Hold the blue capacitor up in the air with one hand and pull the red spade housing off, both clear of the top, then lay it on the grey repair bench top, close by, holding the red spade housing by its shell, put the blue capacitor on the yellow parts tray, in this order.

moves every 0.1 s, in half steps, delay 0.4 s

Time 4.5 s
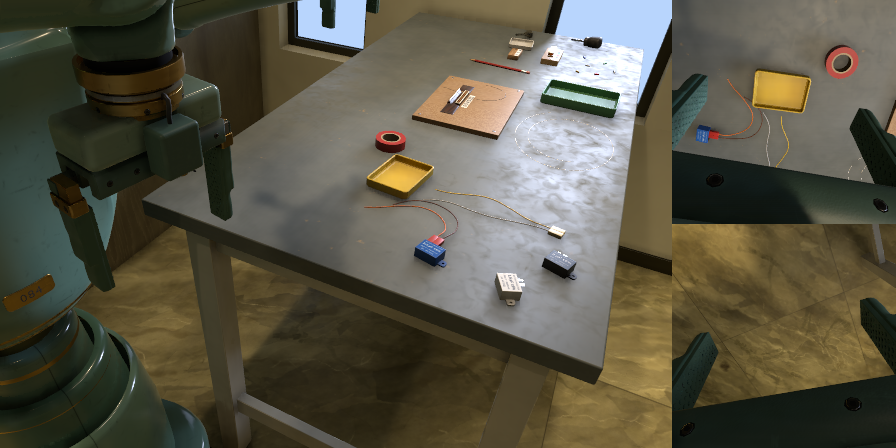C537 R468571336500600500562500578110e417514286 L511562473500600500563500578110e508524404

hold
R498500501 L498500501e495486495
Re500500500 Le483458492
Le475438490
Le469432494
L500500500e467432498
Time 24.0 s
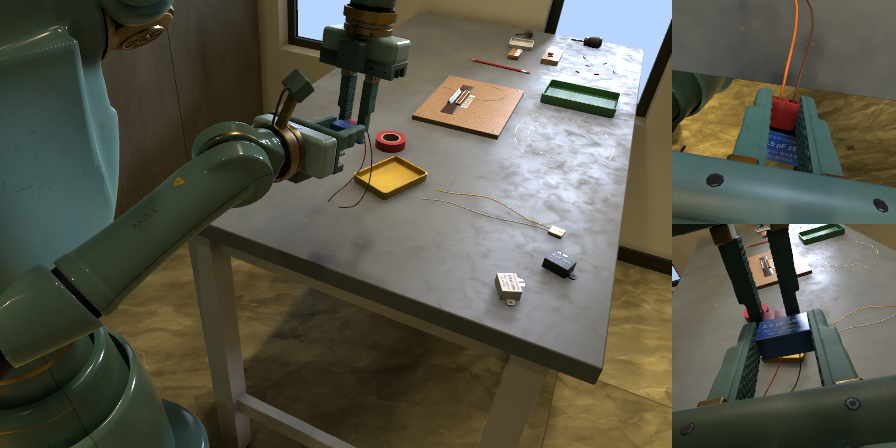C537 R509582415559518579580499440037e424589325 L511585422490599487582501443019e478500377

L512500513505504495500
L508498516508476498500
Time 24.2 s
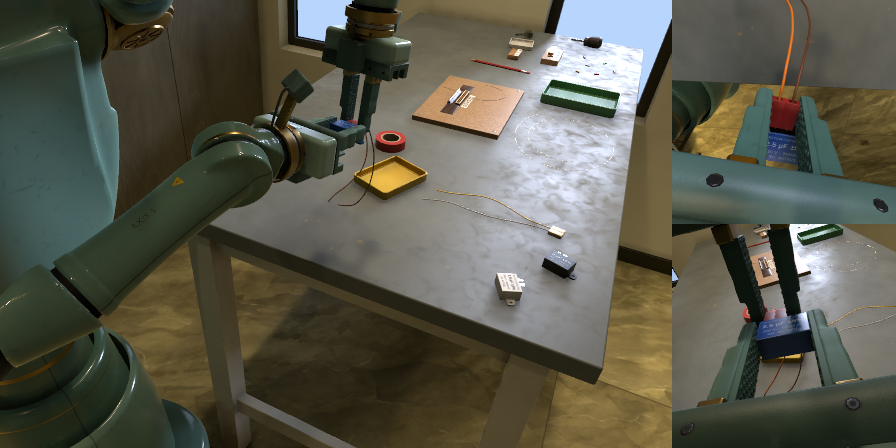C537 R509582416559518579580499440037e424590325 L511585422490599486579500439019e479500377

L510500514505496497500
L514500513502526493500
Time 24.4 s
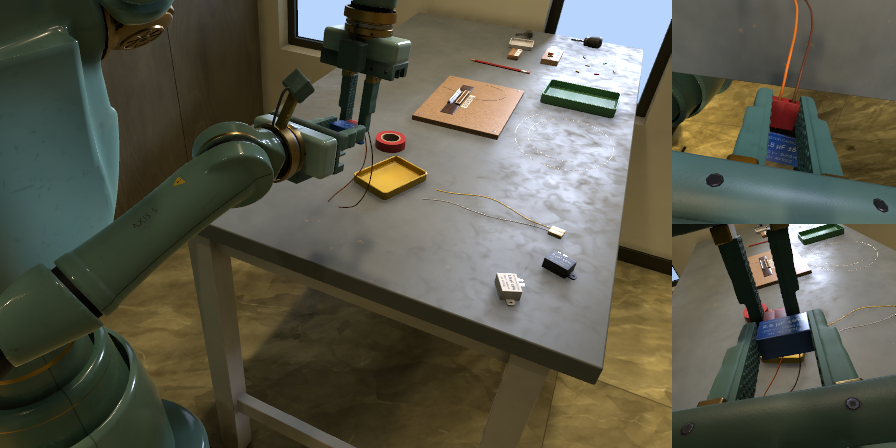C537 R509582416559518579580499440037e424589325 L511586422490599487582500443019e479500377

L512500515505506495500
L510500516508472498500
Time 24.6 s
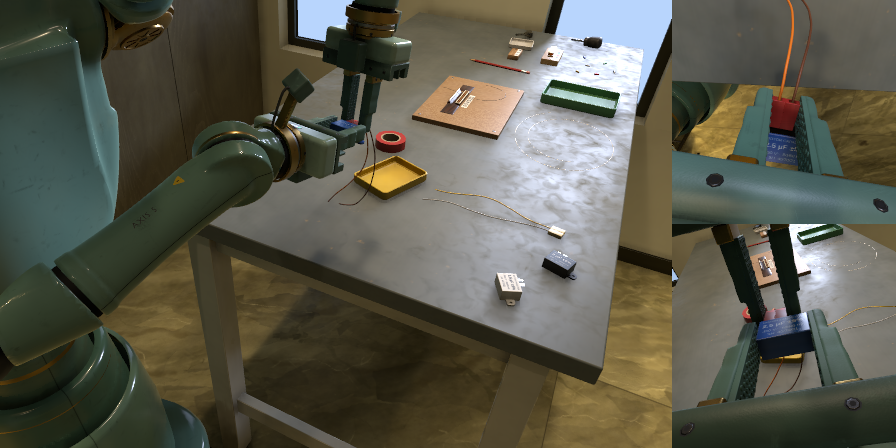C537 R509582416559518579580499440037e425589326 L511586422490599486580500440019e479500378

L507500513506482498500
L506502507501510498500
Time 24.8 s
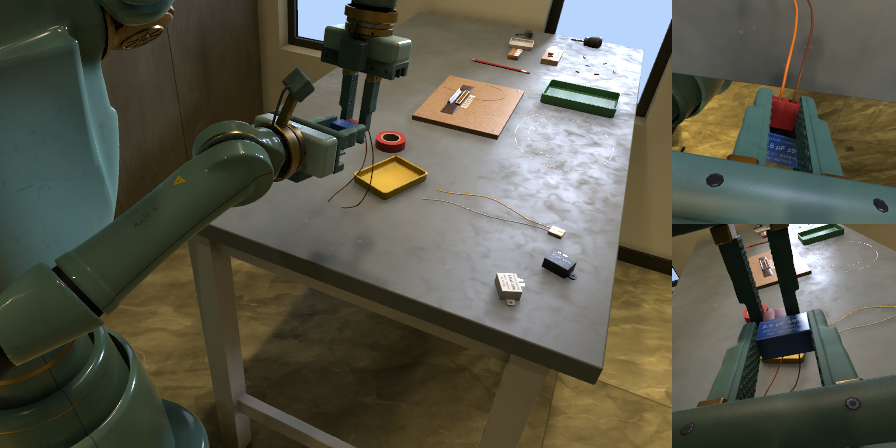C537 R509582416559518579580499440037e425589326 L511586422490599487582501443019e479500377

L503502505499514498500
L501500502499506498500
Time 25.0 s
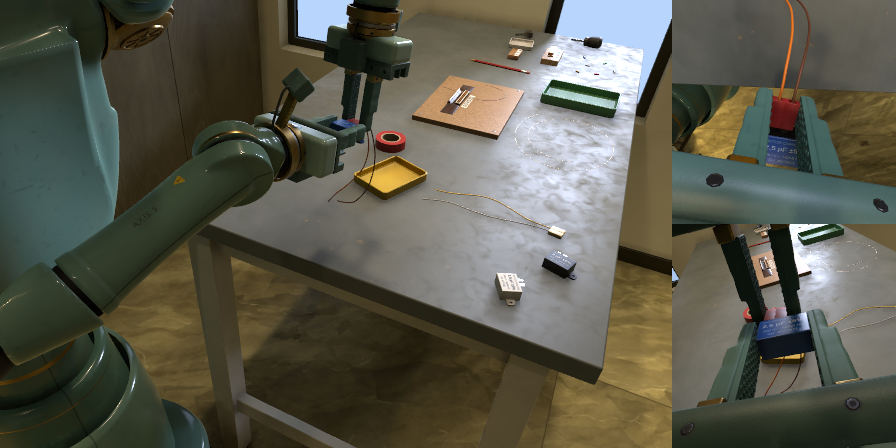C537 R509582416559518579580499440037e424589325 L512585424491599487579500439019e479500378

hold
hold
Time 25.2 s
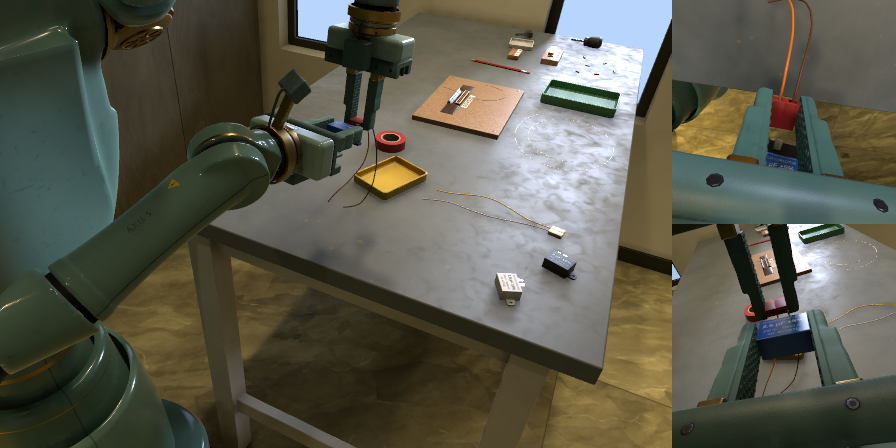C537 R508582414558518579581499441037e424590323 L513586425492599489584501446019e480502377

hold
hold
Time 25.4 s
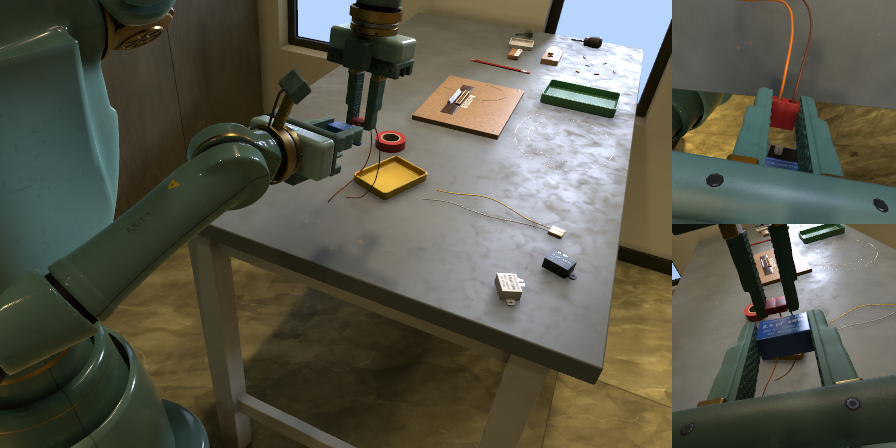C537 R508582414558518579581499441037e424590323 L514586425492599489581500441019e481501378

hold
hold
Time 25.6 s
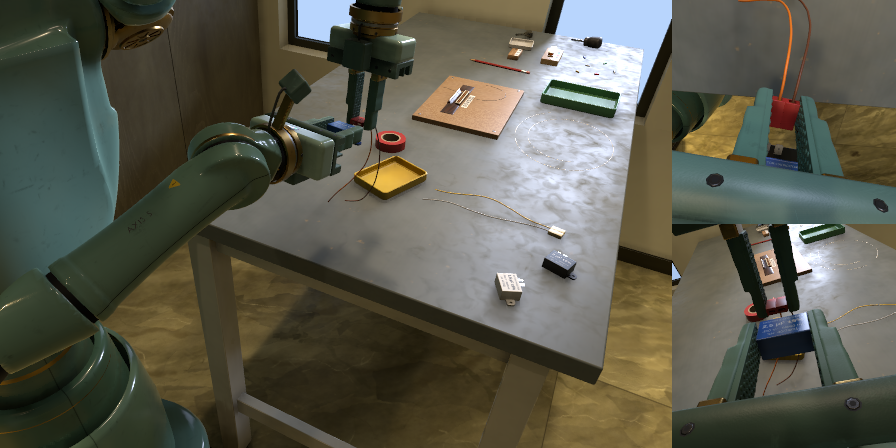C537 R508582414558518579581499441037e424590323 L514586425493599489581500441019e480501378

hold
hold
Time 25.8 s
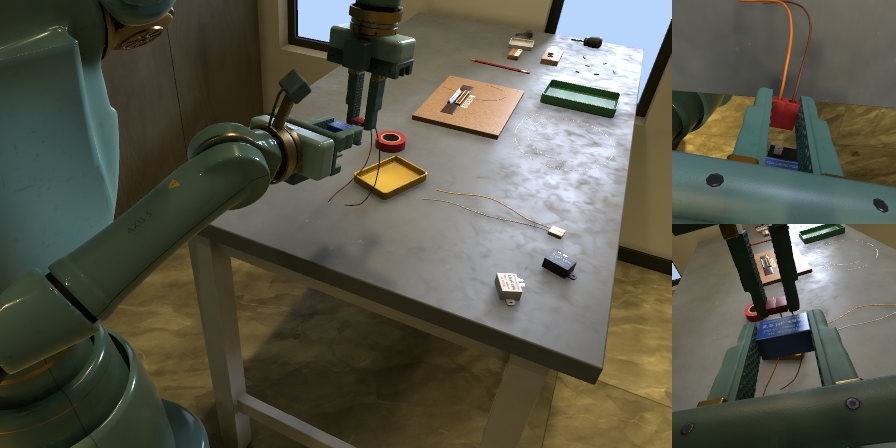C537 R508582414558518579581499441037e424590323 L514586425493599489581500441019e480501378

L515512488502500499500
L534526472503500497500
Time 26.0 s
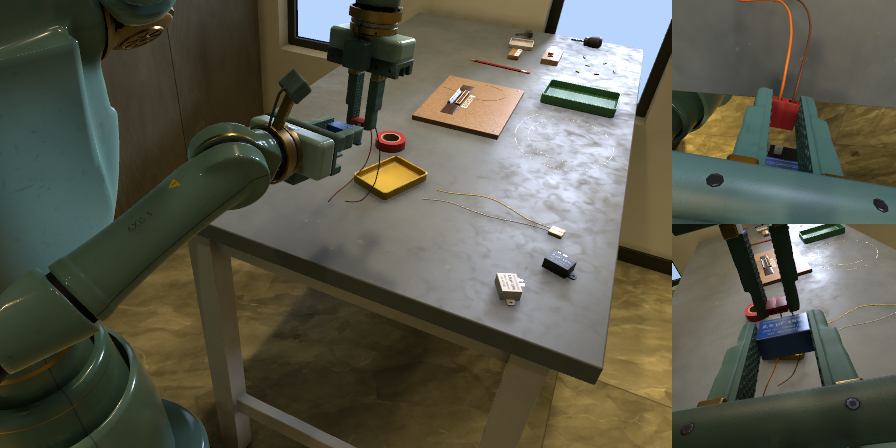C537 R508582414558518579581499441037e424590323 L514586425493599489581500441019e480501378

L552538460505500497500e508540475
L562544451505500495500
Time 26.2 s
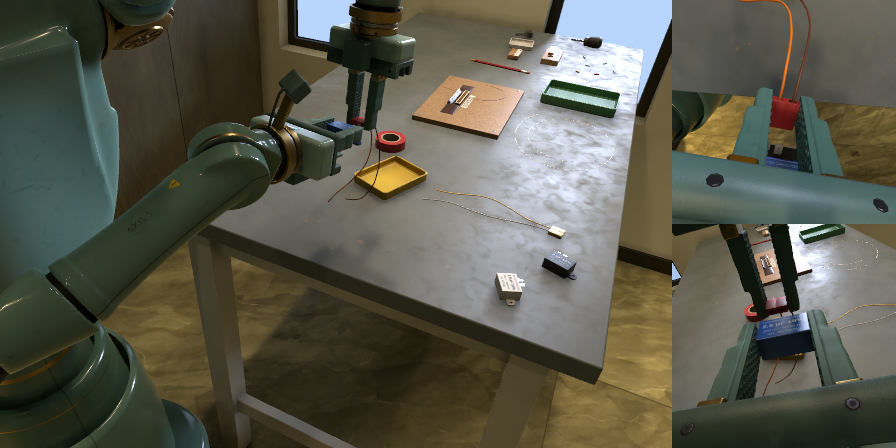C537 R508582414558518579581499441037e424590323 L514586425493599489581500441019e480501378

L565550448505500495500
L567552447505500495500
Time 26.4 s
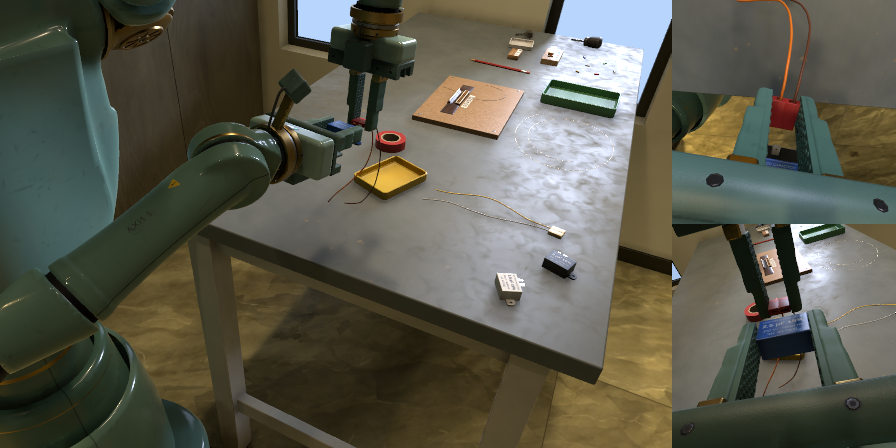C537 R508582414558518579581499441037e424590323 L515587424493599490581500441019e481502377

L566554445504500493500
L563558448504500493500
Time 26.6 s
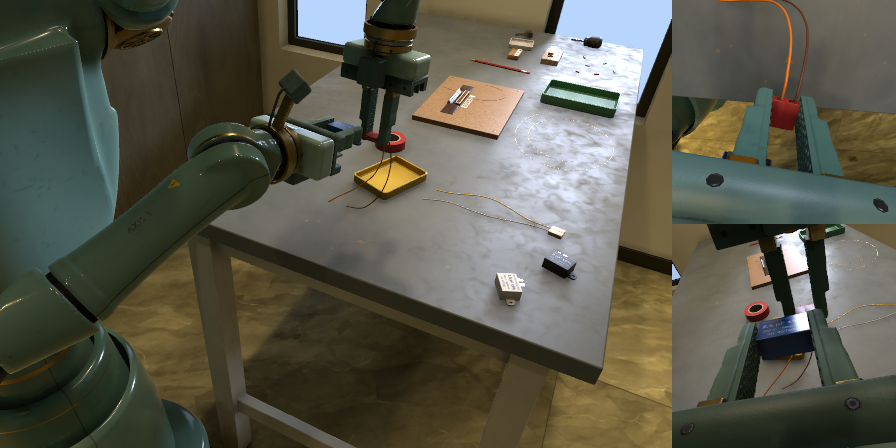C537 R508582414558518579581499441037e424590323 L520591420494599492581500441019e482507374

L553570459505500495500
L540582471503500495500e518564497
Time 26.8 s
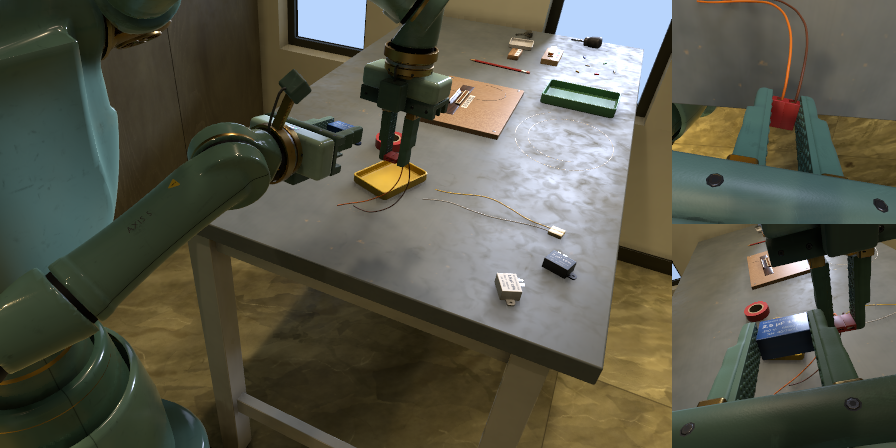C537 R508582414558518579581499441037e424590324 L529598413495600494581501441019e484517371

L523580484
L509566494
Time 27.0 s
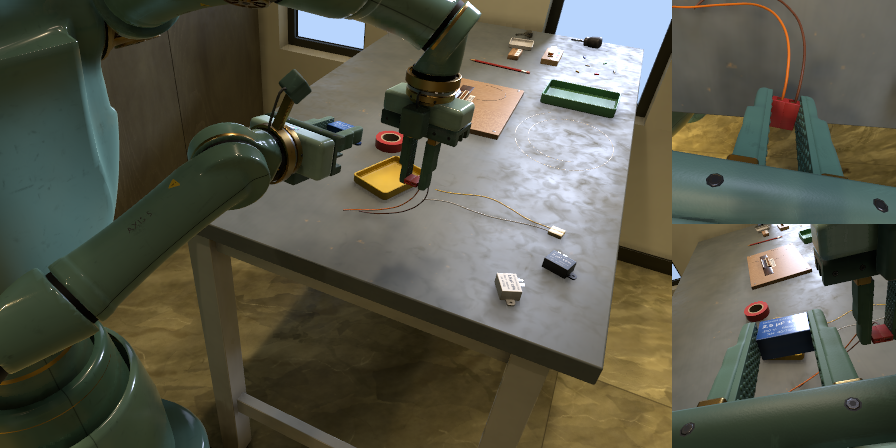C537 R508582414558518579581499441037e424590323 L535603408496600496581500441019e485521369

L502550499501500498500
L500538500
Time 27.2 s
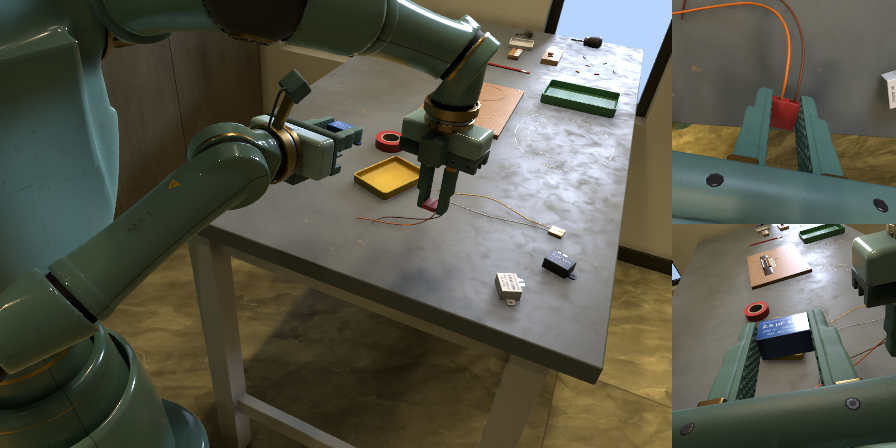C537 R508582414558518579581499441037e424590323 L541610404497600498581501441019e487528368

L500526500
L499518502
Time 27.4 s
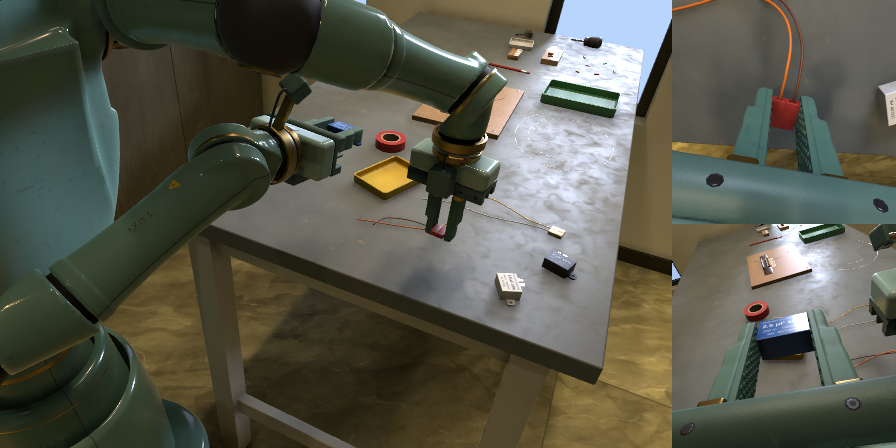C537 R508582414558518579581499441037e424590323 L544619401498600498581500441019e489534369

L499510502
hold
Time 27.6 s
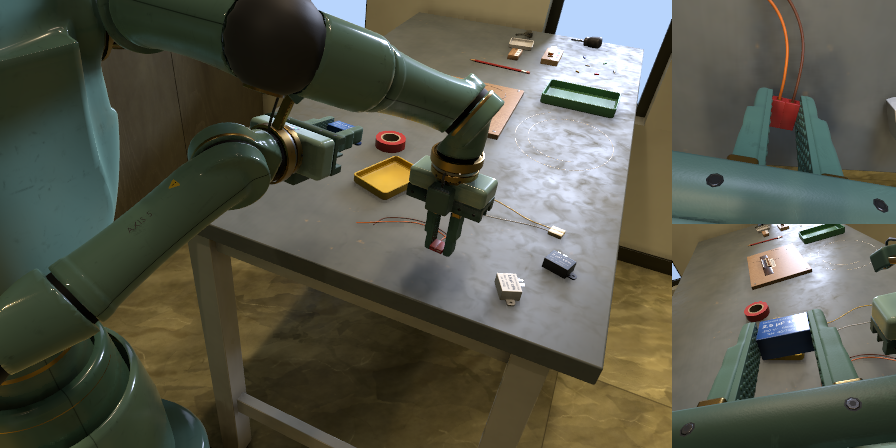C537 R508582414558518579581499441037e424590323 L544625401499600498581500441019e489539369

hold
hold
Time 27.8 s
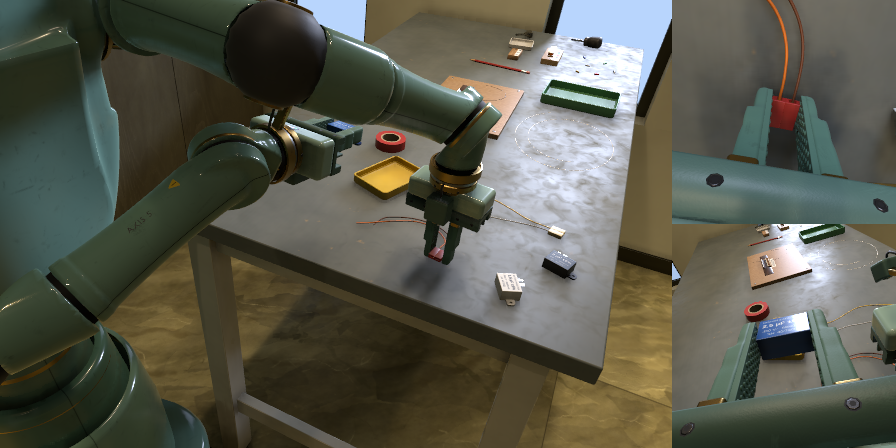C537 R508582414558518579581499441037e424590323 L544629401499600498581500441019e490541369

L500498500500500500515
hold
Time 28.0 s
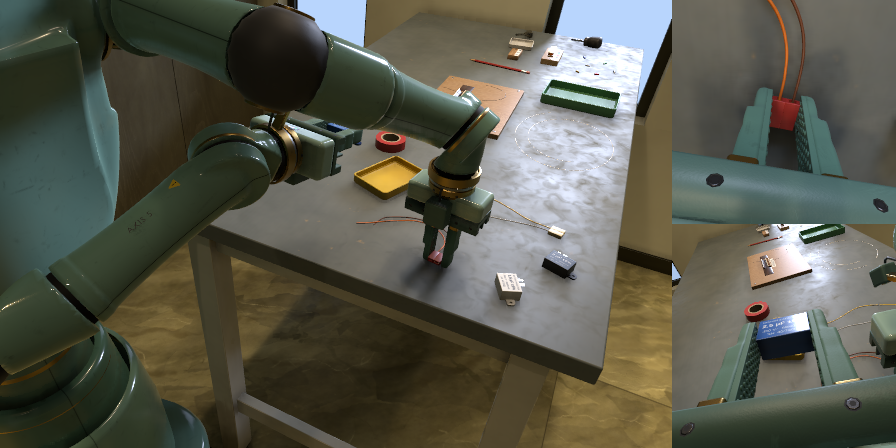C537 R508582414558518579581499441037e424590323 L544630401499600498581500441019e490542369

hold
hold
hold
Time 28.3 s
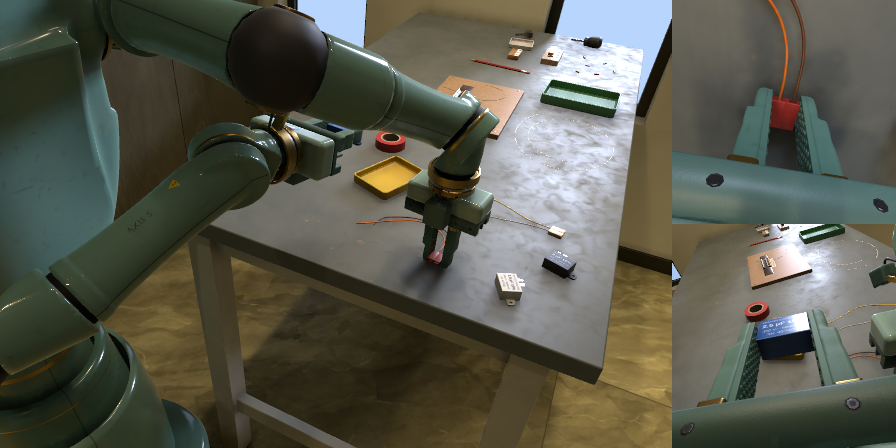C537 R508582414558518579581499441037e424590323 L544630401499600498581500441019e490542369

hold
R498520501 L498472501500500500532
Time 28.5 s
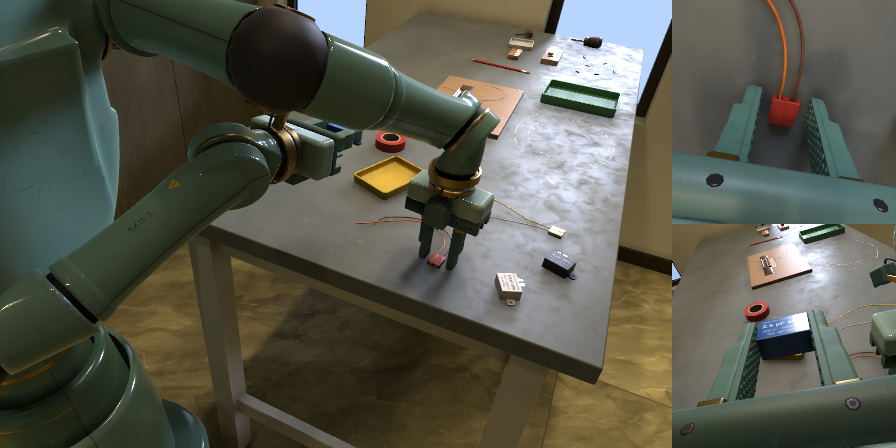C537 R508582414558518579581499441037e424590323 L544630401499600498581500441034e490542369

R498540501 L498444501
R500548500 L494418500498500501500
R500550500 L487406505e486426502
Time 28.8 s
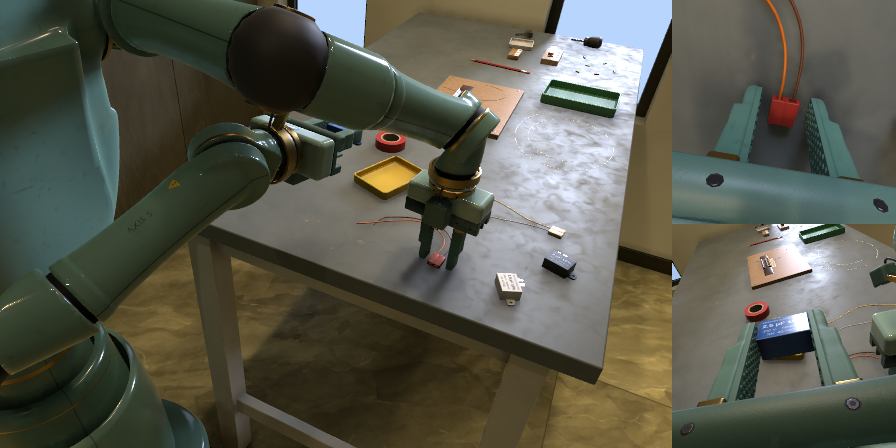C537 R508582414558518579581499441037e424590323 L544630401499600498581500441034e490542369

R498550501 L469406516497500503500e483420505
R498550501 L449414526493500506500
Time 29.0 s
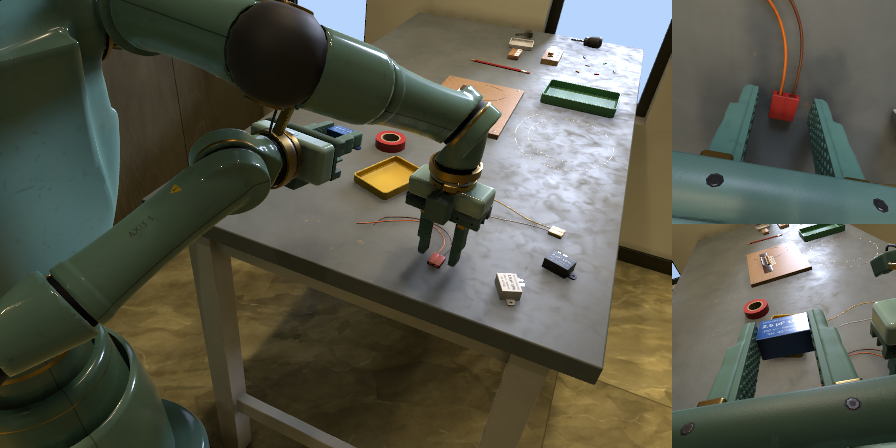C537 R508585414558518579581499441037e424590324 L544626401499600498581500441055e490541369

R498546501 L429434535490500509500
R500536500 L414452543490500509500
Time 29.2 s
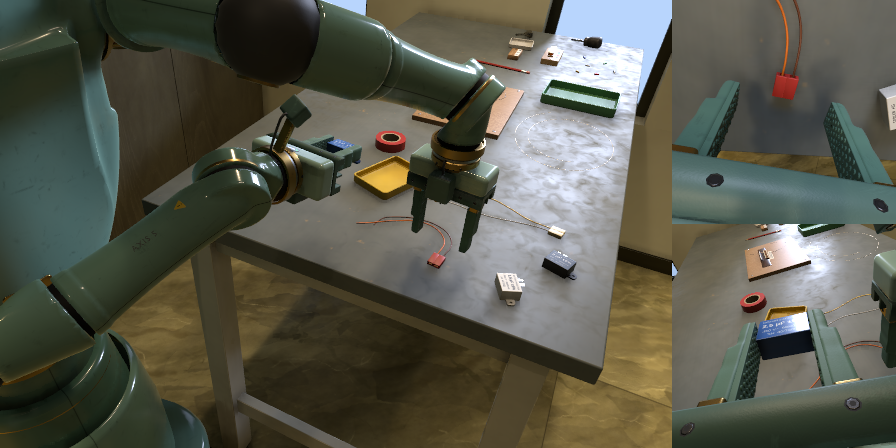C537 R508590414558518579581499441037e423592324 L543617402499600498581499441066e488535368

R500522500 L407466549490500509500
L409472547488500511500
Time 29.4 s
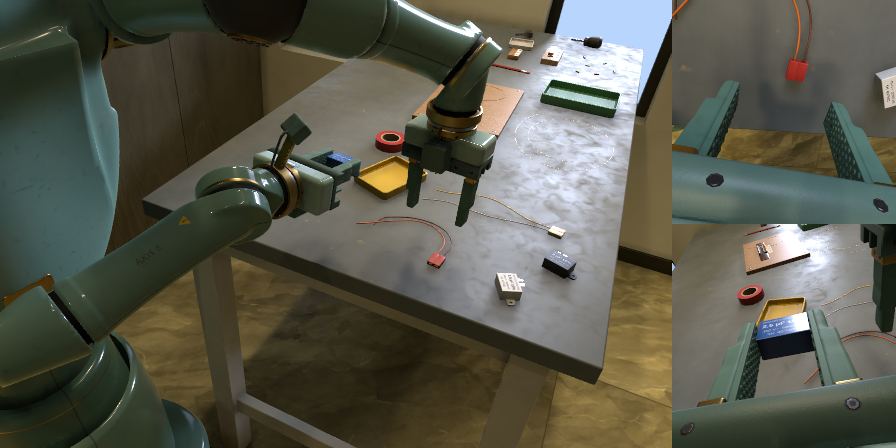C537 R508596414558518579581499441037e421593324 L539607404498600496581499441066e486526368

L421478539490500511500
L440484530494500508500e499462527
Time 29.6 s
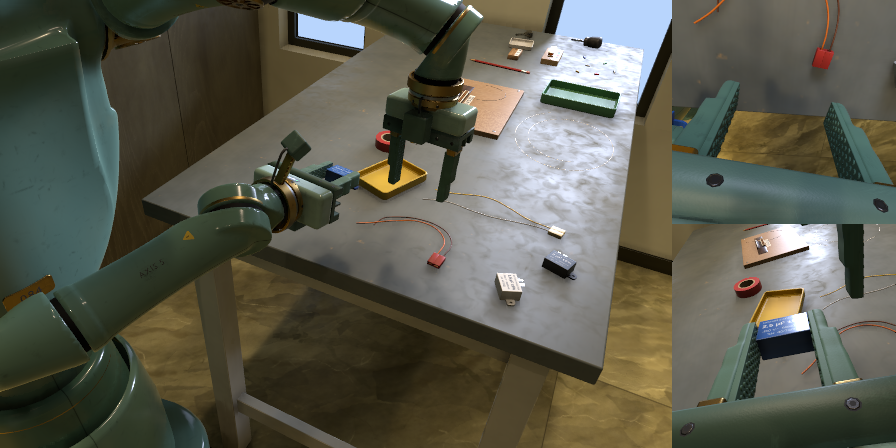C537 R508601414558518579581499441037e420595325 L531600408496600493581499441066e484519369

L465492517497500505500e501476518
L487498507499500502500e502492506
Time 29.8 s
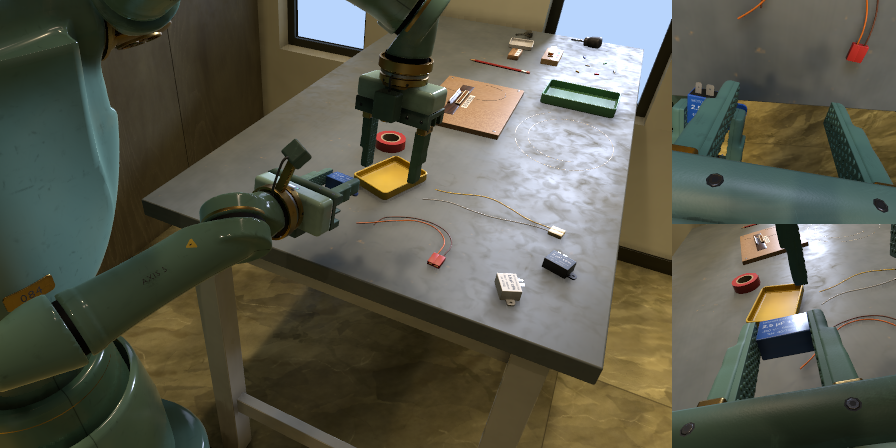C537 R508603414558518579581499441037e420595325 L522597413494599489581499441066e482513371

L497500503
hold
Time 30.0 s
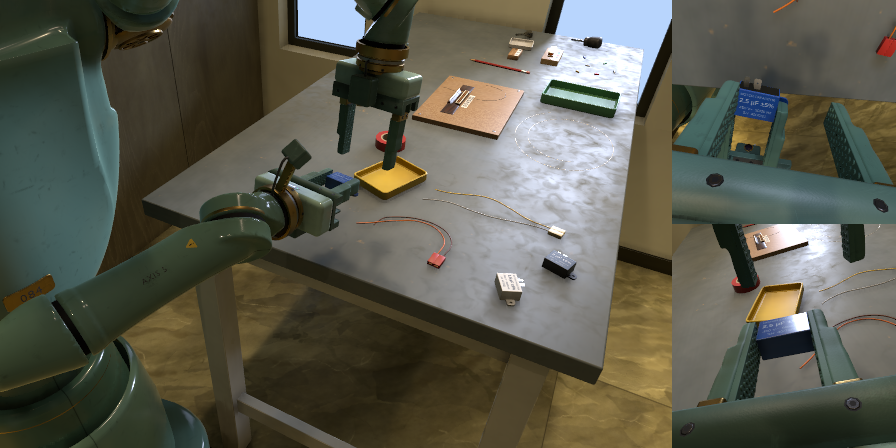C537 R508603414558518579581499441037e420595325 L514595417491598485581499441066e481508373

R498498501 L498502499
L495518495498500501500
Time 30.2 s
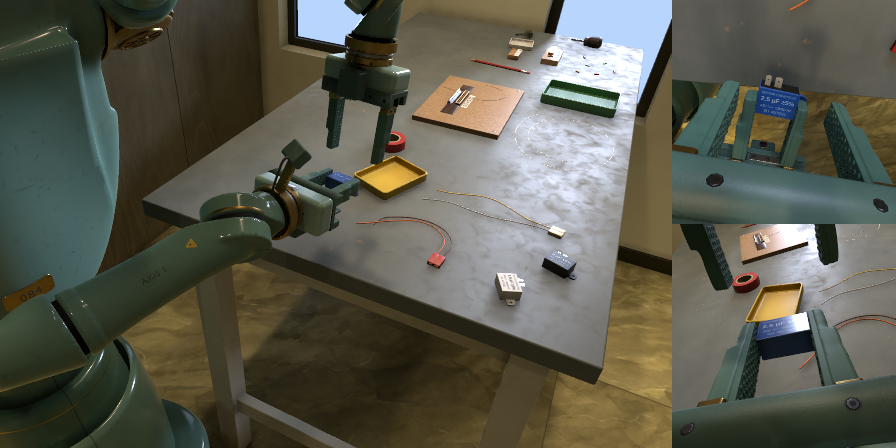C537 R508602414558518579581499441037e420595325 L511594418490598484581499441066e481505376

L492534492
L491540490498502501500
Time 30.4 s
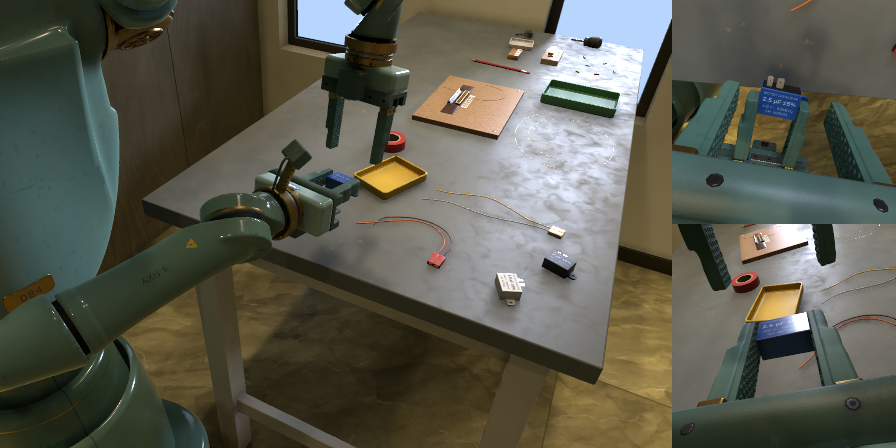C537 R508603414558518579581499441037e420595325 L511594419489598484581499441066e481505376

L491536490
L492528492
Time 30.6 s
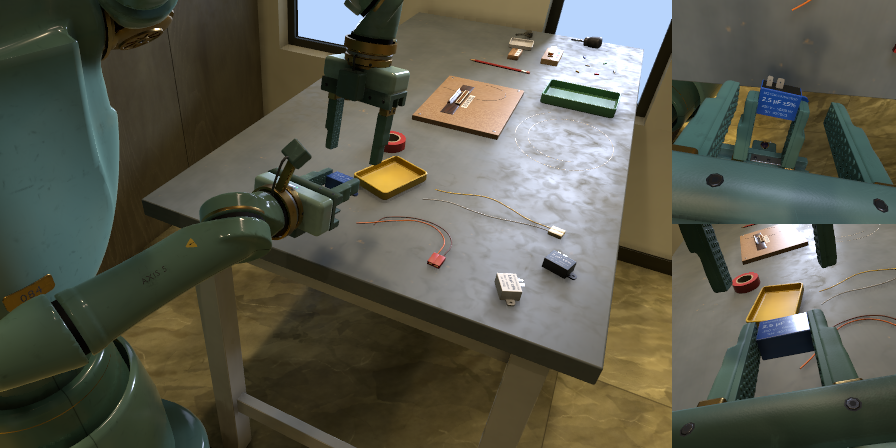C537 R508602414558518579581499441037e420595325 L511595418489598484581499441066e482505376

L495520495
hold
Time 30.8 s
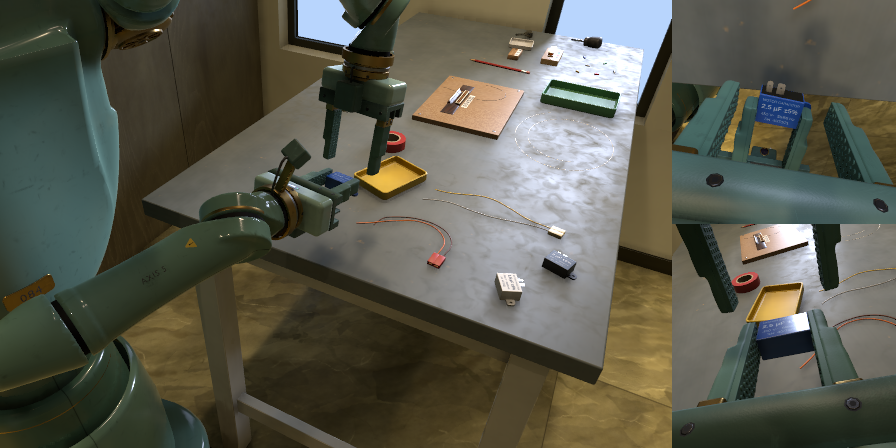C537 R508603414558518579581499441037e420595325 L510599417489598483581499441066e483507375

hold
hold
